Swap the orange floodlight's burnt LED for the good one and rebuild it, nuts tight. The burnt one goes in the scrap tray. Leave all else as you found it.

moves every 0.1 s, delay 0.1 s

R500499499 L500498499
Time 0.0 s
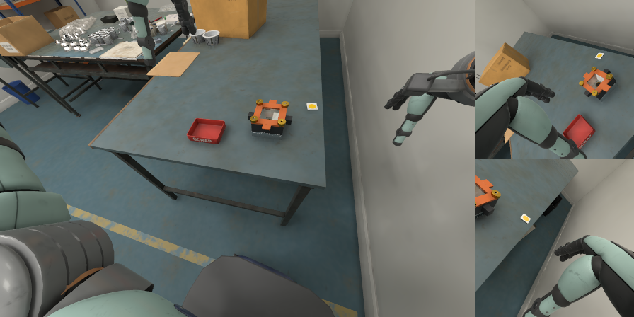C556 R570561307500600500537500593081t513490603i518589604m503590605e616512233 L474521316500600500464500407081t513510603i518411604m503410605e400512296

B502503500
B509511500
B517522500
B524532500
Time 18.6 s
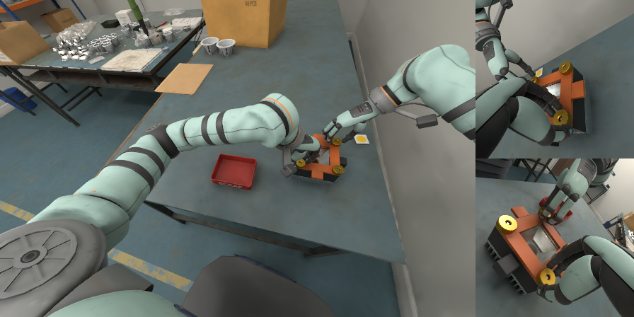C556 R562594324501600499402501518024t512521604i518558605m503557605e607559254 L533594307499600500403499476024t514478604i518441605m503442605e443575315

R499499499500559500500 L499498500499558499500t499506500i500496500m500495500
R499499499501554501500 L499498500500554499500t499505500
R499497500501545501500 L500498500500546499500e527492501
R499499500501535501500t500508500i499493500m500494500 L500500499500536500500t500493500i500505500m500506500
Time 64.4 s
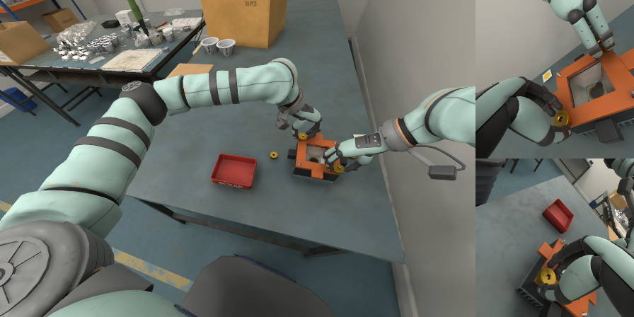C556 R556594302501600499409502541026t513521604i519560605m503559604e621544238 L539594330499600500400499499026t512479604i519441605m503440605e444549321

R499498499501552501500 L499499500499552499500
R498498500501547501500i499501500 L499499499499547499500t501503500
R499498500501541501500t500502500i499498500m500499500 L500498499500541500500t501498500i500501500m501501500
R499500500501533500500t500509500i499493500m500493500 L500500499501533500500t501491500i500507500m501507500
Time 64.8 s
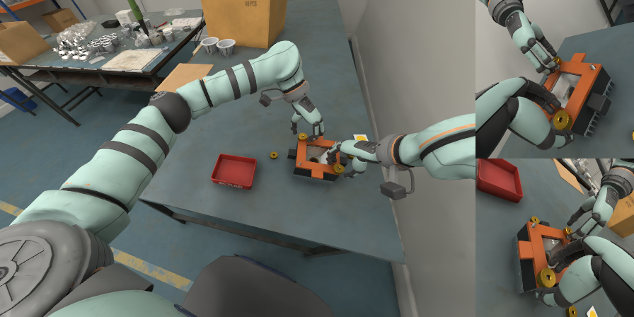C556 R556594301500600500468500595036t513515604i518563605m503563605e622537234 L539594330500600499432501573035t512485604i518437605m503437605e460555318

R499502500500524500500t500512500i500488500m500488500e493499514 L499503498501524500500t500488500i500511500m500511500
R499501500500514500500t500504500i500498500m500498500 L498502499501513500500t500497500i500504500m500503500
R498500499500506500500t501509498i500495499m500498499 L499499499500505500500t500495499i500501500
Rt502516495i500492497m500498498 L499499499t501488497i499504499m500500499
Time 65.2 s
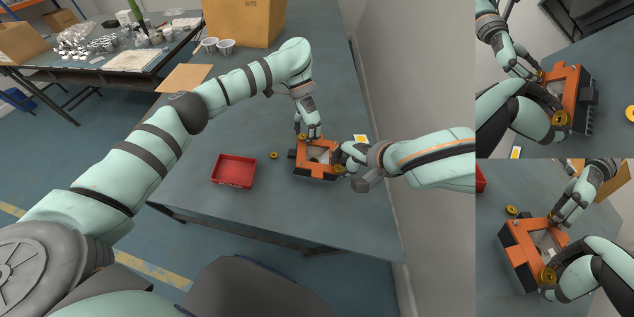C556 R556595302500600500491500600023t512521605i518557606m503556605e620536238 L539595330501600500451501587023t513479605i518443605m503443605e467555317

R500499500500498500500t503518494i500489496 L499499499501498501500t502481494i499509497m500504498
R500499500500481500500t503519494i499487496m501494498 L499499499501480501500
R499499499499460500500 L500498498500459500500t501481494i500511497m500506499
R499499499500450500500 L500498498500450499500
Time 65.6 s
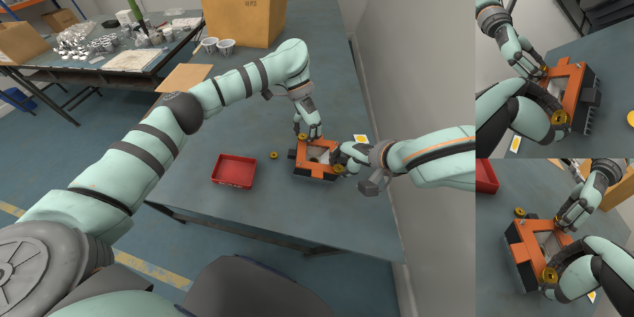C556 R556595301501600499462502593020t513524604i518557605m503555604e622536235 L539595330499600500427499568020t513476604i518444605m503443604e458556319

R500498500501448501500e502511497 L499498499500449499500
R500498500501448501500e499523506 L499499499500448500500
R500499500500445501500 L500499499500445500500
R500499500500442501500 L500499499500443499500
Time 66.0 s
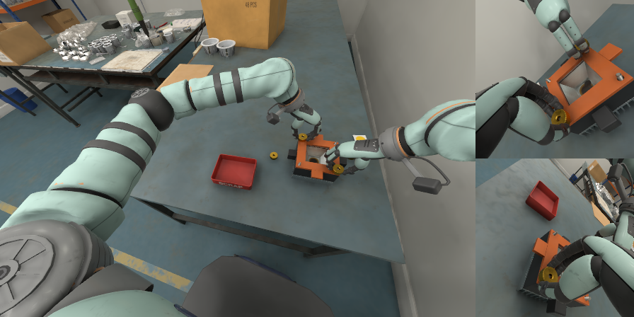C555 R556596302501600500411501546019t514524604i517557605m504555604e622541235 L539595330498600500400498505019t512475604i519444605m503443605e446553320

R500498500500441501500 L500499500500443499500
R499498499500451501500t500511497i500492498m500497499 L500498500500451499500t502489497i499507498m501504499
R499498499500475500500t500502500i500498500m500499500 L499498500500473499500t500498500i500501500m500501500
R499498499500493499500t500499500i500501500m500501500 Lt500501500i500499500m500499500
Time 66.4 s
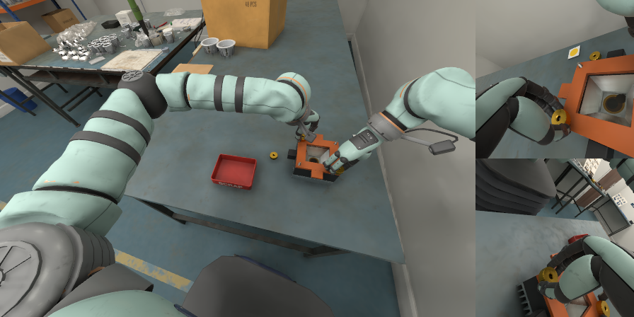C556 R556595302499600500405499470020t514524604i518557605m503556605e613549248 L539595330500600500425500434020t512476604i519444605m503443605e447544320

Rt500499500i500502500m500502500 Lt500501500i500498500m500498500
Rt500498500i500502500m500502500 Lt500502500i500498500m500498500
Rt500498500i500503500m500503500 Lt500502500i500498500m500497500
Rt500493500i500505500m500506500 Lt500507500i500494500m500494500
Rt499493500i500504500 Lt501507500i499494500m500495500
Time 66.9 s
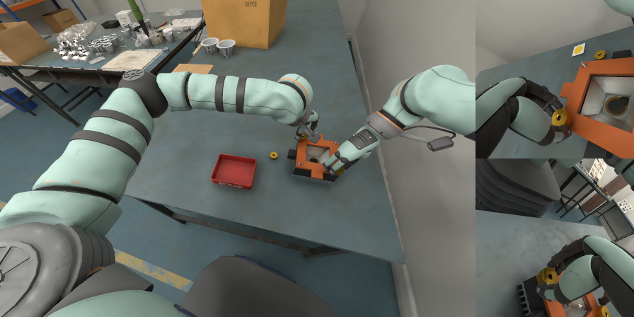C556 R556595302500600499405500469026t514521604i517560605m503559605e613548249 L539595330500600500426500433026t512479604i519441605m503440605e447544321

Rt499495500 Li499496500
R500499499501501500500 L500498499500501500500
R499497499501517500500m500501500 L500497499500518500500
R499495499500539500500 L499495499500542501500
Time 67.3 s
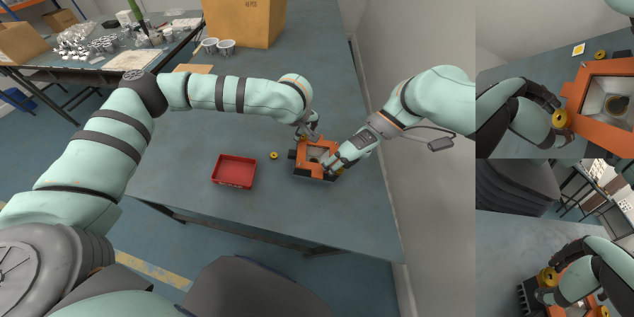C556 R556595302500600500404500474036t513515604i518564605m503563605e615548246 L540595330500600500422500437036t512485604i518436605m503436605e446545321

R499495499500551500500e519487471 L498495499500555500500
R499496499500553500500 L499497500500557499500
R499498499500553500500 L499499501500557499500
R499499499500552500500 L499499500500557499500
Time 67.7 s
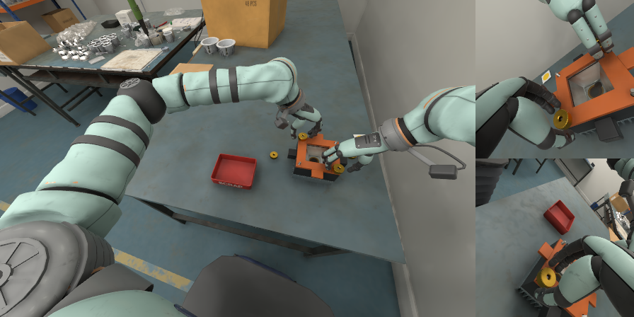C556 R556594302501600499412502548036t513515604i518564605m503564605e622540235 L539594330499600500401499512037t512485604i518436605m503436605e447551320

R499498499501547501500 L499499498500551499500
R499497500501541501500t500501500i500499500 L500498498500544500500t500499500m500501500
R499499500501533500500t500506500i500494500m500495500 L500500499500535500500t500494500i500506500m500507500
R499502500501524500500t500512500i500488500m500489500 L499502499500526500500t500488500i500512500m500512500
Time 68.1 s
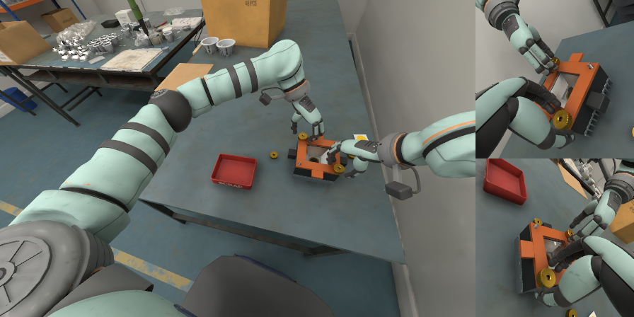C556 R556594301500600500461500592036t513515604i518563605m503564605e621536235 L539594330500600500435500576036t512485604i518436605m503436605e463554318

R499502500500515500500m500489500 L498502498501516500500t500491500i500510500m500509500
R499500500500507500500t500503499i500498499m500499500 L499500498t501495499i500503499m500502499
Rt501509497i500496498m500502499 L499499499501501501500t501489497i499505498m501502498
Rt502517494i500491496m500500498 Lt502481493i499510496m501504497
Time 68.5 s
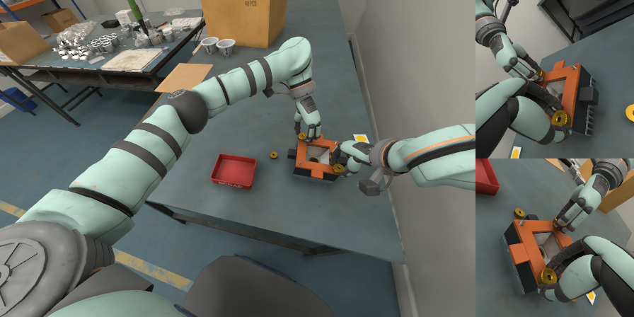C556 R556595302500600500479500598023t513521605i518556605m503556605e621536236 L539595330500600500451500587022t513479604i518444605m503444605e467554317

R499500499499485500500t502519494i499489497m500497499 L499499499500485500500m501505498
R499499498499464500500t502520494i499488497m500496499 L499498499500462500500t501481494i500512497m500506498
R499499499500453500500t502518495 L499498499500449500500
R500499500501450500500i500486496m501496499 L499498499500446499500m500507498e458493506
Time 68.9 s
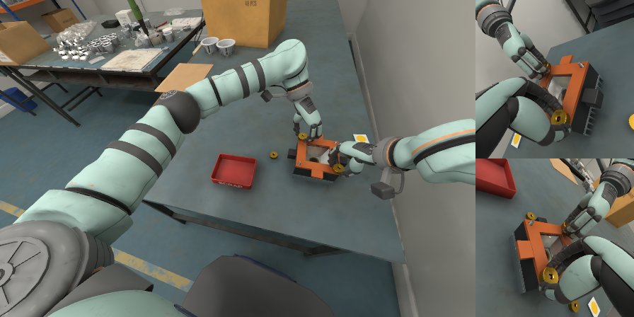C556 R556595301501600499447501585020t513524604i517557605m503556604e622536233 L539595330499600501423499563020t513476604i518444605m504444605e454555319

R500498501501450501500 L499499500500446499500
R500499501500449501500 L500499500500445499500
R499499500500448501500 L500499499500445500500
R499498500500448501500 L499499499500445500500
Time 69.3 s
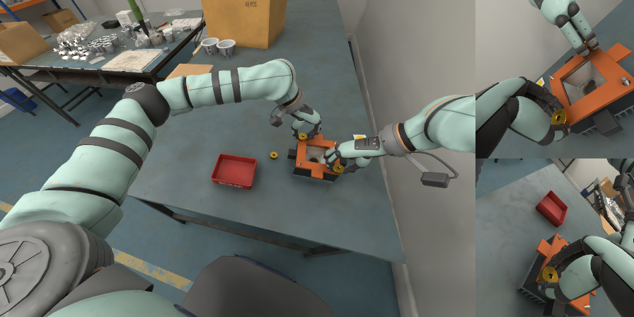C556 R556595302501600500403501523019t514524604i519556605m504556604e619544241 L540595330499600500401499485019t512476604i519445605m503444605e444546321

R499498500500452501500t500512497i499490497m500497499 L499498500500450499500t502487497i499508498m500505499
R499498499500472500500t500503499i500497499m500499499 L499498500500470499500t501497499i500502499m500502499
R499498499500497499500t500499500i500501500m500501500 L499498500500496499500t500501500i500499500m500499500
R499496499500523499500t500499500i500502500m500502500 L499496499500525500500t500501500i500498500m500498500
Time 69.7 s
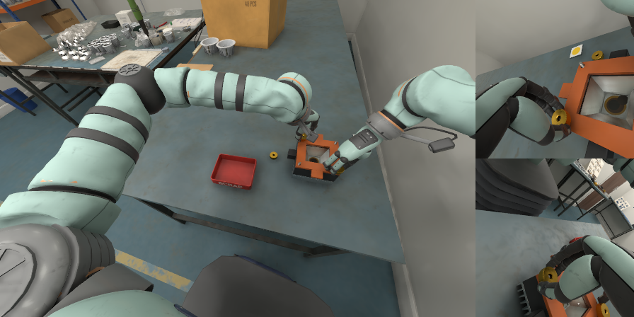C556 R556595302500600500405500470020t514524604i519556605m504556604e614547248 L539595330500600500425500434020t512477604i519444605m503444605e448541320

R499494499500543500500t500499500i500502500m500502500e518490473 L498495499500546501500t500501500i500498500m500497500
R499495499500551500500t500498500i500502500m500503500e518484470 L499495499500554500500t500502500i500498500m500497500
R499497499500552500500t500494500i500506500m500506500e513481475 L499496500500556499500t500506500i500495500m500494500
R499499499501550500500t500493500i499505500m500505501 L499498500500554499500t500507500i499494500
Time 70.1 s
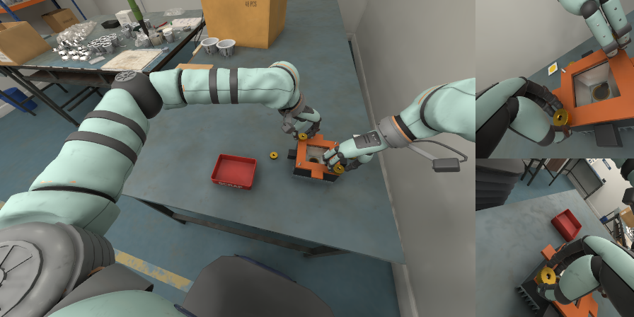C556 R556594302501600499403501524025t513521604i519559605m504558604e620542239 L539594330498600500401498486025t512478604i519441605m503441605e444545321

R499499500501549500500 L499499500499553499500i499496500
R498498499500545501500 L500499499499549499500
R499498499500539501500t499502500i500498500m500499500 L500498498500543499500t500498500i499502500m500501500
R499499500501531500500t499508500i500492500m500494500 L499499498501534500500t500492500i499507500m500507500
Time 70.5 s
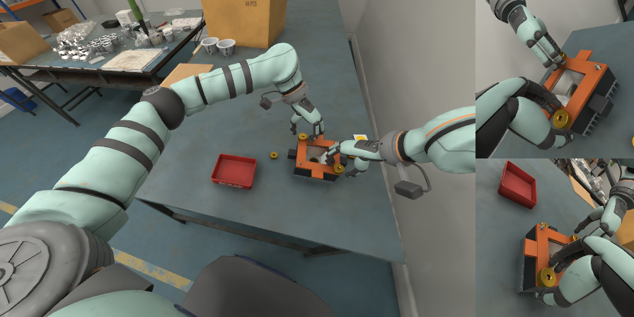C556 R556594301500600499451501587036t513515604i518564605m504563605e621533234 L539594330500600499426500567036t512485604i518436605m503436605e459553319

R499501501501524500500t500512500i500488500m500488500 L499502499501525500500t500488500i499512500m500512500
R499502500500515500500t500504500i500497500m500498500 L499502499500515500500t501498500i500502500m500501500
Rt501510498i499494498m500497499 Lt501492498i500505498m500502499
Rt502517495i499491497m500498498 Lt501485495i500509497m500502498
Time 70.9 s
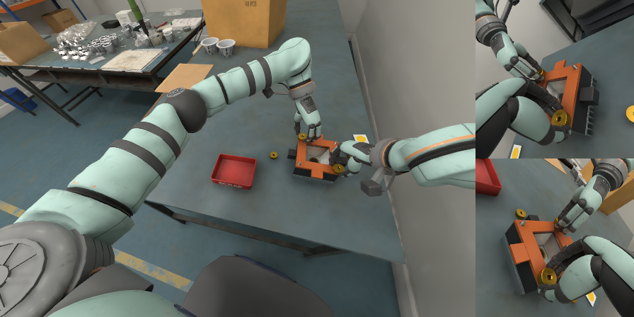C556 R556595302500600500478500598022t512521605i518556606m504555605e620533237 L539595330501600499451501587023t512479605i517443606m503443606e467553317

R499499500500499500500t502519494i499489496m500495498 L499499499501499501500t502482495i500511497m501505498
R499499499500485500500t503520493i500488496m500494498 L499499499501483501500t501484495
R500499499500464500500m500495499 L500498499500461500500t501484495i499510497
R500499499500453500500t502519494i499487496 L500498499500450500500t501487496i499508497m500502499
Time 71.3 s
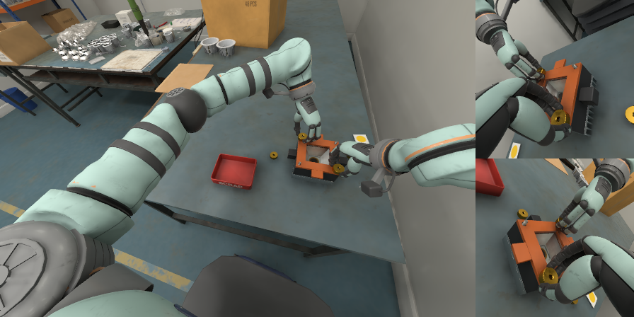C556 R556595301500600499462501592019t513524604i518556605m503555604e621534234 L539595330499600500435499576020t513477604i518445605m504443604e458554319

R500499500500452500500i499487496e501516502 L499499499500448500500t502485495i499509497m500503499
R500499501500451501500t501518494 L499499500500447499500t502484495i499510497m500504499
R500499500500449501500 L500499500501446499500t502483495i499513497m500506499
R499499500500448501500 L500499500500445500500m500507498
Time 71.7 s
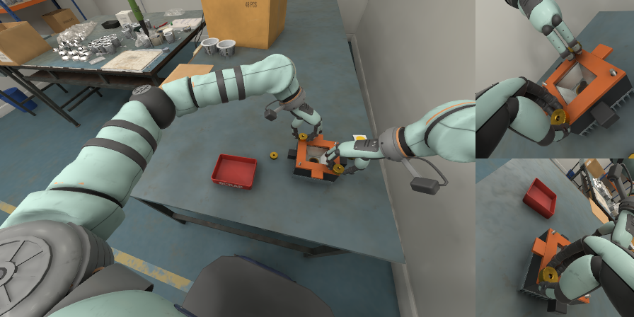C555 R556595302501600499414501551019t514524604i518556605m503555605e622539236 L539596331499600500401499516020t513476603i518444605m504443604e446551321

R499499500500448501500 L500499500500444499500
R500498500500453501500t500513497i499491498m500496499 L499498500500450499500t502488497i499509498m500504499
R499498499500472500500t500504499i500497499m500499499 L499498500500470499500t501496499i500502499m500501500
R499498499500497499500t500499500i500501500m500501500 L499498500500496500500t500501500i500499500m500499500
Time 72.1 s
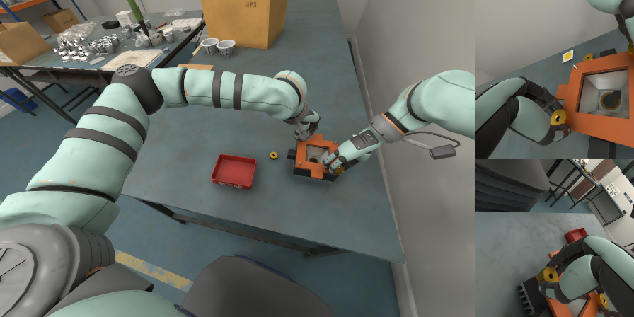C556 R556595302499600500404499472020t513524604i518557605m503555605e613547249 L540595330500600500423500436020t513477604i518444605m504443605e448540321

R499496499500524499500t500499500i500501500 L498496499500525501500i500498500m500498500
R499495499500543499500t500498500i500502500m500502500 L498495499500546500500t500501500i500498500m500497500
R499495499500550499500t500498500i500502500m500503500 L499495500500554499500t500502500i500498500m500497500
R499497499501552500500t500494500i500506500m500507500e513479475 L499496500500555499500t500506500i500495500m500494500
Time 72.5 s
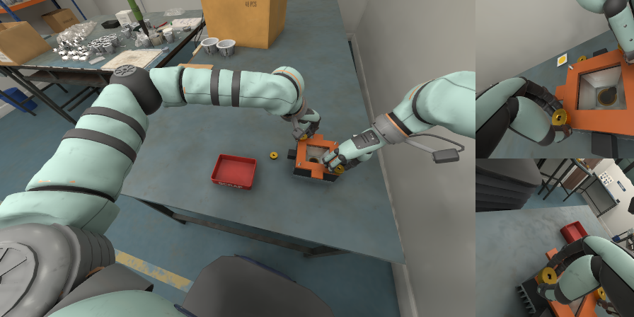C556 R556595302501600499401501514024t513521604i518559605m503557605e620543239 L539595330499600500403499475025t513478604i518441606m504440605e444544321

R499498499501551500500t500494500 L499498500500554499500t500506500i500495500m500496500
R499499499500549500500i500503500 L500499500499554499500t500506500
R498498499500544501500 L500498499499549500500
R499498500501539501500t500502500i500499500m501499500 L499498498500542500500t500499501i500502500m500501501
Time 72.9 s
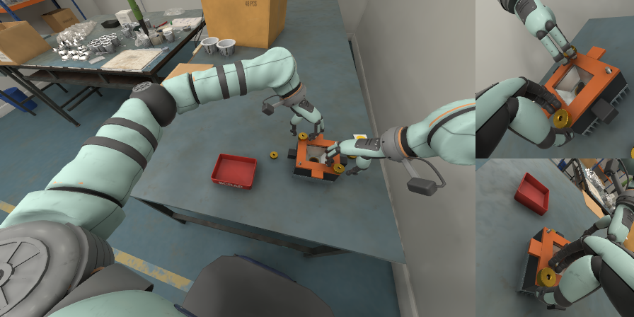C556 R556594301501600499438502578036t513516604i518564605m503564605e622533234 L539594330500600499416500554035t513484604i518436606m504436605e455552319

R499499500501532500500t500508500i500493500m501493500 L499500498501534499500t500492501i500508500m500506501
R499502500501524500500t500511500i500488500m500488500 L499503499501525500500t500488500i500512500m500512500
R499502500501514500500t500502500i500499500m500499500 L499502499501515501500t500496499i499504499m500502499
R499500499500506500500t500506499i499497499m500500499 L499500499t501490497i499506498m500503498e512504495
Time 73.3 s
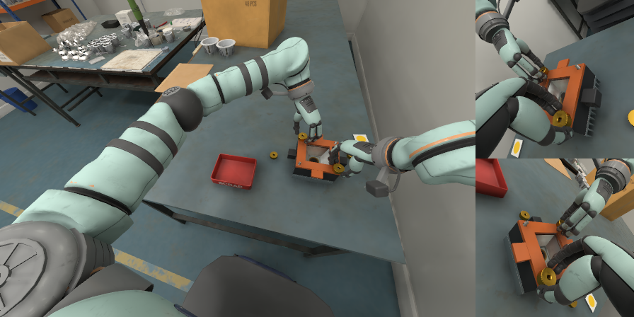C556 R556595302500600500476500597023t513521605i518557606m503556605e620533236 L539595330500600500449500586022t513478605i518444606m504443606e467553317

Rt502514496i499494498m500500499 Lt501483495i499509497m500503498e506506497
R499499500500499500500t502519494i499488496m500495498 L499499499500499500500t501480494i500512497m500506498
R499499500500484500500 L500498499500483500500t501484495i500510497m500504499
R499499499499464500500t502519494i500488497m500495499 L500499499500461500500t502482495i499510497m500504499
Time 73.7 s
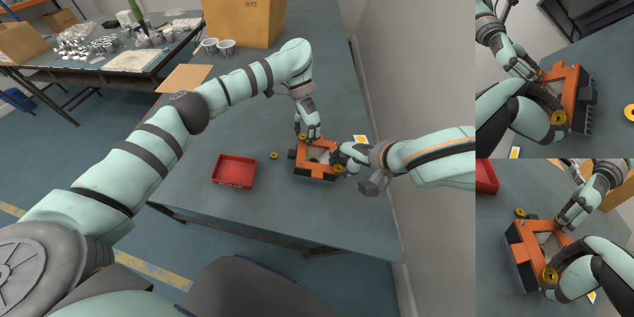C556 R556595302500600500475500597020t513523604i518556605m503556604e621534236 L539595331500600500448500585020t513477604i518445605m504444604e464555317

R499499499500454500500 L499499499500450500500t502482494
R500498500501453500500e502517501 L499498499500449499500
R500498501500452501500i499488496 L500499499500449499500m500505498
R500499500500450501500 L500499500500447500500
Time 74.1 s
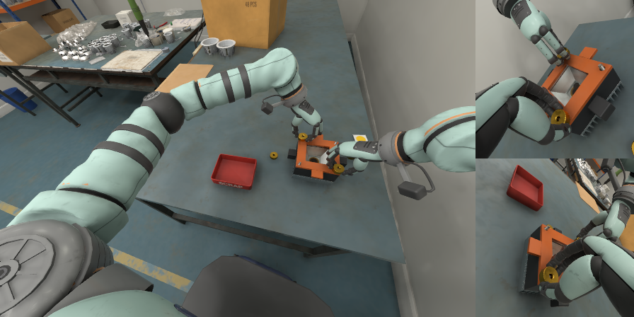C556 R556595302501600499420501560019t513524604i519556605m503556604e622538235 L539595330499600500404499528020t513476604i518444605m503443605e446553320

R499498500500449501500 L500499500500445500500
R499498500500448501500 L499499499500445499500
R499499500500451501500t500513496i499490497m500497499 L499498500500449499500t500488496i500509497m500504499
R499498499500470500500t500505499i500497500m500499500 L500498501500468499500t500496499i500503499m500502499
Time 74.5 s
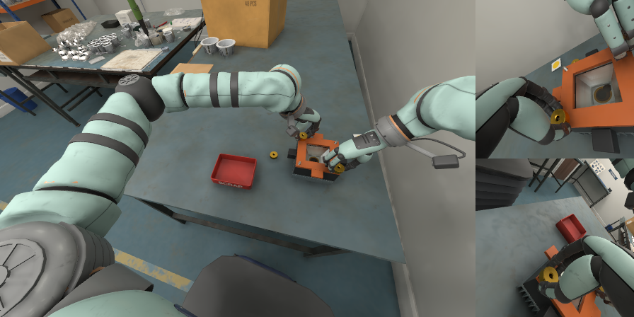C556 R556595302500600500400500496019t513524604i518556605m503556605e617545244 L539595330499600500410499457019t513475604i517444605m503443604e444545321

Rt500499500i500501500m500501500 Lt500501500i500499500m500499500
Rt500499500i500501500m500501500 L498498499500498500500t500501500
Rt500499500i500502500m500502500 Lt500501500i500498500m500498500
Rt500498500i500502500m500503500 L499499500t500502500i500498500m500497500
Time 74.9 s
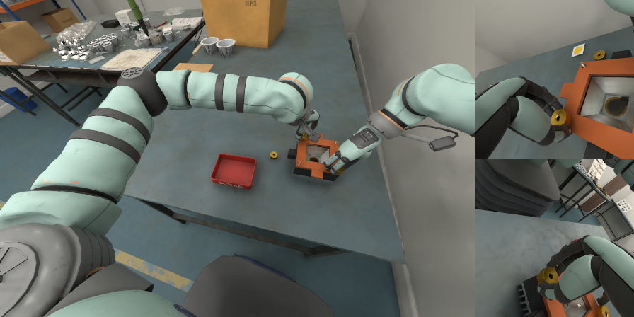C556 R556595301500600500405500470023t513522604i518558605m503557605e614546248 L539595330500600500425500434023t513478604i518442605m503442605e447543320

Rt500494500i500506500m500506500 Lt500506500i499494500m500494500
Rt500492500i500505500 Lt500506500i499494500
Rt499494500m501504500 Lt500506500i500496500
hold
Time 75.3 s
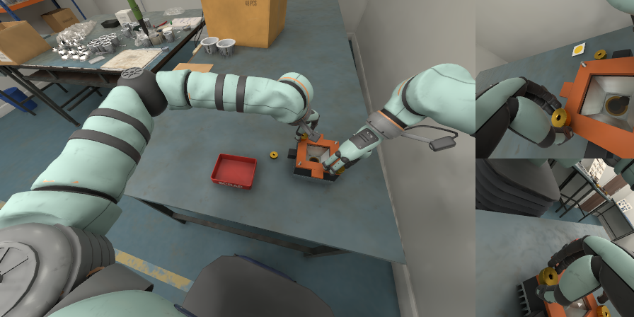C556 R556595301500600500405500470034t513516604i518563605m503562605e614546248 L539595330500600500425500433034t513483604i517436605m503437605e448543320

R499497499500515500500 L499497499500518500500
R499495499500536499500 L499495498500542501500
R499495499500547499500 L499494498500554500500
R499497499500549500500m500501500e514483474 L499496500500555499500
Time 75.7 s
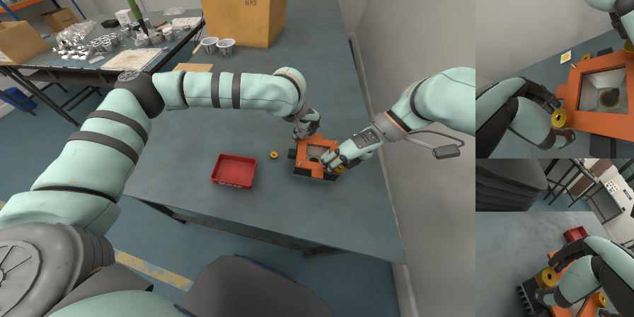C556 R556594301501600500400501505037t513515604i518564605m504564605e619543240 L539594330498600500405498469037t513485604i518436605m503436605e444546320

R499499499501549501500 L499498501500556499500
R499499499501550501500 L499498500499557499500
R499499499500546501500 L500499499499553499500
R499498500500539500500t500501500i500499500 L500499498500546499500
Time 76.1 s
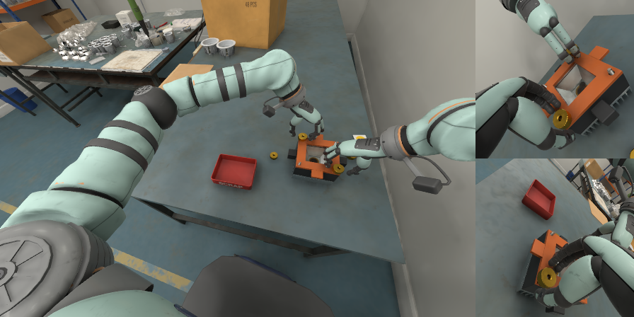C556 R556594302500600500431501572037t513514604i518564605m504564605e622534233 L539594331499600500414500551037t513485604i518436605m503436605e455554319

R499499500500530500500t500506500i500494500m500494500 L499500498501536500500t500494500i500506500m500505500
R499501500501522500500t500512500i500488500m500489500 L499501499501526500500t500488500i500511500m500511500
R499502499501514500500m500489500 L499501499501515500500i500512500
R499500499500507500500t500503500i500498500m499500500 L499500499501506501500t500499500i500501500m501500500
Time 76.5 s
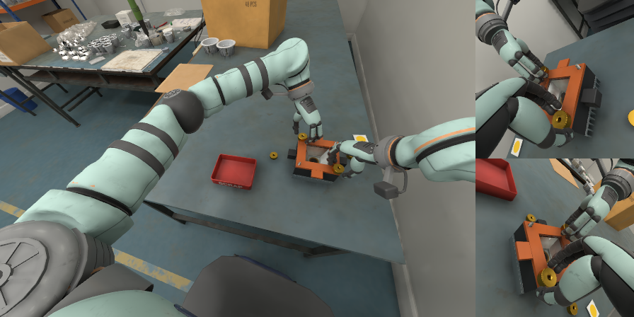C556 R556595302500600500466500594024t513521604i518557606m504557605e621534235 L539595330501600500449501586024t513479604i518443605m503442605e466554317

Rt501507498i499496498m500501499 Lt500495499i500502499m501499500
R499500500500499500500t502512496i499493497m500499498 Lt501488497i499506498m501501499
R499500499500486500500t501509497i499494498m500499499 L499499499500485500500t501486496i499508497m500503499
R499499499499467499500t501510497i500494498 L499499498500462500500t501485495i499510497m500505498
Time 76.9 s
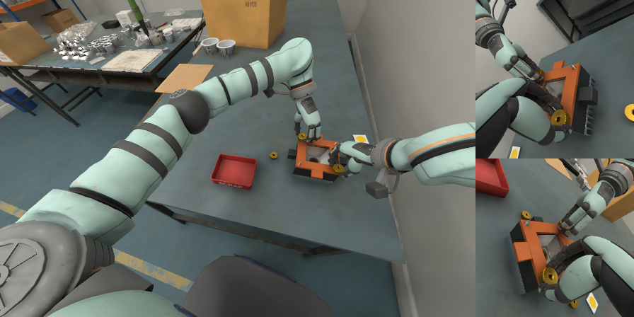C556 R556595302500600500466500594021t513523604i518556605m503556604e621534235 L539595331499600500448499586021t513477604i518445605m504443605e465554317

R499499500500455500500t501511497i500492498m500498500 L499498499500448500500t501485496m500505499e451500509
R500498500501452501500t501512497i500490498 L499498499500445499500
R500498500500452501500t501514496i499490497m500496499 L499499499500445499500
R500499500500451500500i499489497 L500499500500444499500
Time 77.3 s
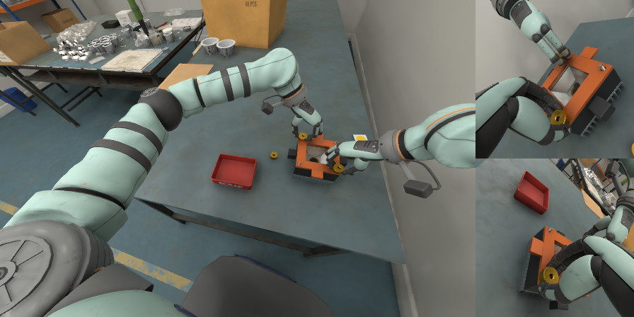C556 R556595302501600500415501553020t513524604i518556605m503557604e621538236 L539595330499600500403499525020t512476604i517444605m504443605e446551321

R499499500500451501500m500496499 L499499500500444499500
R499498500500451501500 L499499499500445500500
R499498499500457500500t500509498i500492498m500497499 L500498500500452500500t501491498i500507499m500504499
R499498499500476499500t500502500i500498500m500499500 L499498500501473499500t501498500i500502500m500501500
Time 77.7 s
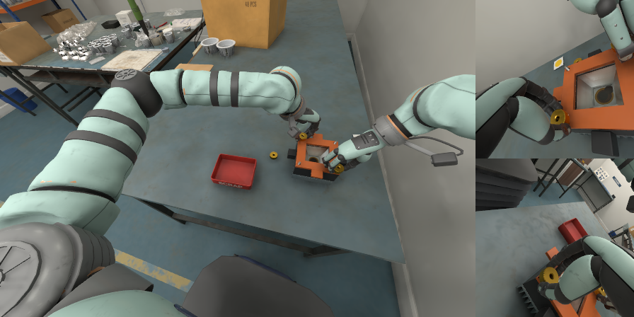C556 R556595302499600500400499490020t513524604i518556605m503556604e616544245 L539595330499600499412499453020t512476604i517444605m504443605e445542321

R499498499500500499500t500499500i500501500m500501500 L499498500501499500500t500501500i500499500m500499500
R499496499500528499500t500499500i500502500m500502500e511493484 L498496499500527501500t500501500i500498500m500498500
R499495499500547499500t500499500i500502500m500503500e518486472 L498495499500547501500t500502500i500498500m500498500
R499495499500554500500t500498500i500503500m500503500e517481470 L498496500500554500500t500502500i500498500m500497500
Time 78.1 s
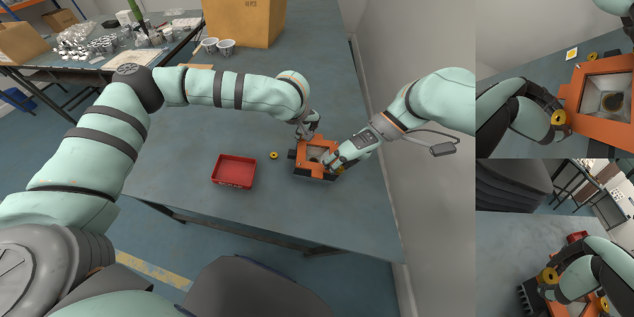C556 R556595302501600500400501499024t513521604i518558605m503557604e618541242 L539595330499600500410499457024t513478604i518442606m503441605e444542320

R499497499500555500500t500494500i500505500m500505500e511479476 L499497500500555499500t500507500i500495500m500495500
R499498499501552500500m500505500 L499498500499552499500i500494500
R498498499501548500500 L499499500499549499500i500496500
R498499499500544501500i500502500m501502501 L500499499500545499500
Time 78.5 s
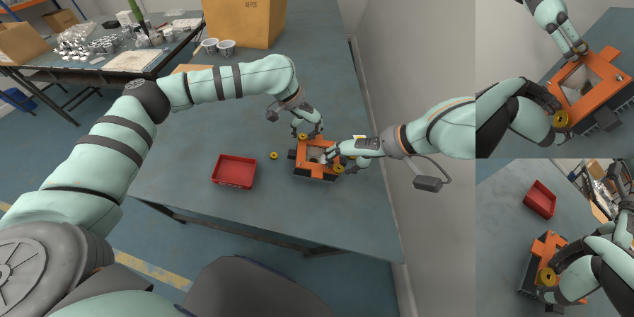C555 R556594302501600500424501565032t513517604i518562605m503562605e621534235 L539594331499600500404499527033t513483604i518437606m503437605e447550321

R499498500501541501500 L500498499500541500500
R500499500501535500500t500506501i500494500m501495501 L499499499501535500500t500493500i500506500m500506500
R500501500501527500500t500512500i500488500m500489500 L499502498501527500500t500488500i500512500m500512500
R498502500500518500500t500503500i499497500m500499500 L499502498500517500500t500496500i500503500m500501500
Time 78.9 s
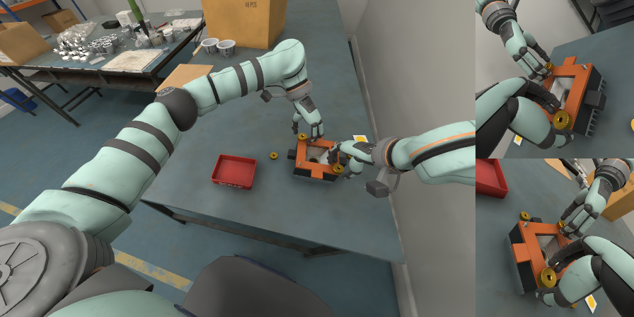C555 R556595302500600500475500597034t513516604i518563606m504563606e620531236 L539595331500600500439500579034t513484604i518437606m503437605e462553318

R498501499500508500500t500509498i499494499m500496499 L499500499t501492498i500505499m500502499e513506496
R499500499500502500500t501514496i499492497m500496498 L499500499501501501500t501486496i500506497m500501498e506507498
Rt502517495i500489497m500494498 Lt501484495i499509497m500504498
R500498500500488500500 L500498498501488500500t501484496i499509498m500505499
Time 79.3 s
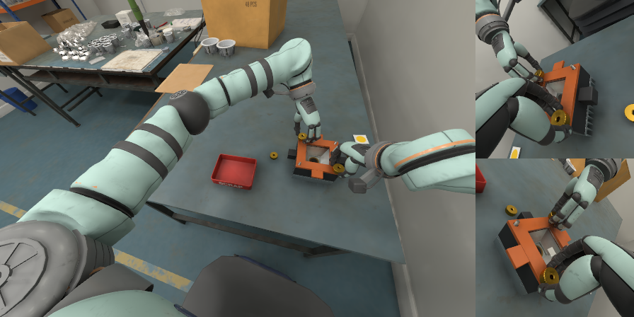C556 R556595302500600500491500600021t512523604i518556605m504556605e619531239 L539595330500600500452500588021t513477604i518444605m503443604e468554316

R500499499499468500500m500496499 L500498498500468500500m500504499
R499499498499456500500 L500498498500455500500t501485496i500508498
R499498499501453500500 L499498499500453500500
R500498500501453501500e503519500 L499498499500453499500
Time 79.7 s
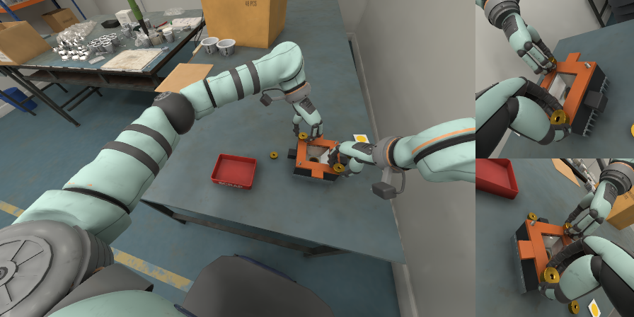C556 R556595301501600499445502583020t513524604i518556605m503556605e621532234 L539595330499600500415499553020t513476604i518444605m503444604e451555320

R500498500500450501500e500534509 L499499499500450499500
R500499500500445501500 L500499499500446500500
R500499500500442501500 L500499499500443500500
R499498499500441500500t499514496i499490497 L500499499500442499500
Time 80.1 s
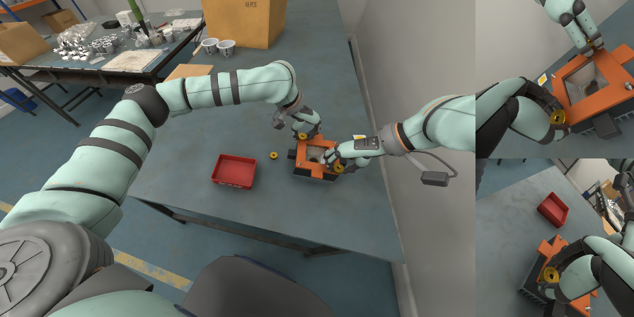C555 R556596302500600499402500519020t514524604i518556605m503556605e618544242 L539596330498600500403498477020t513476604i518444605m503443605e444546321

R499497499501457500500 L500497500500457498500
R499495500500481500500 L499495500
R499494499 L499494500500496500500
R499495499500499499500 L499495500
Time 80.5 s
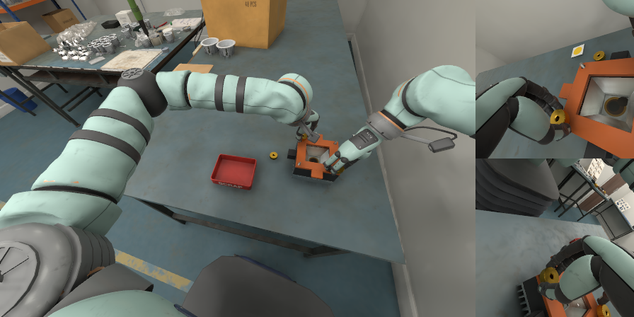C556 R556595302499600500405499470020t513524604i518556605m503556605e613546249 L540595330500600500425500434020t513476604i518444605m503443605e447543320

L499496499
Rt501510498i499494498m501497499
R499498499
hold
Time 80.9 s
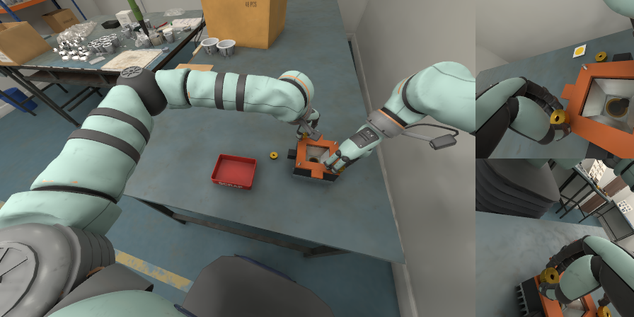C556 R556594302500600500405500469020t512523604i518556605m504556605e613546249 L540594330500600500426500433020t513476604i518444605m503443605e448542321

hold
R499495499 L499494500
R499489499 L499487500500502500500
R503487492500502500500 L493486506500510500500
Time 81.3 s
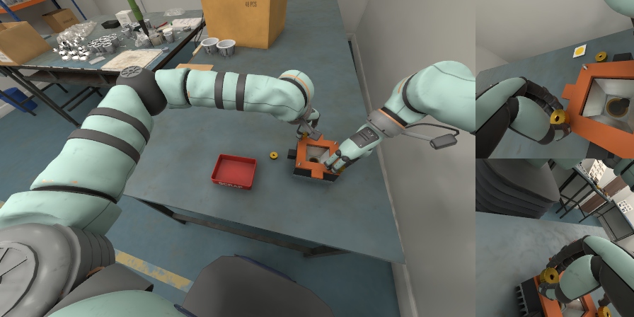C556 R556593302500600500405500469020t512523604i518556605m504556605e613545249 L539592330500600499425500434020t513476604i518444605m503443605e447541320

R508489481500506500500 L484491516500519500500
R511499472500508500500 L480501522500525500500
R514513468500509500500t502512496i499492498m500496498e519501467 L480513522501527500500
R513527473500510500500t502514496 L484524518501528500500
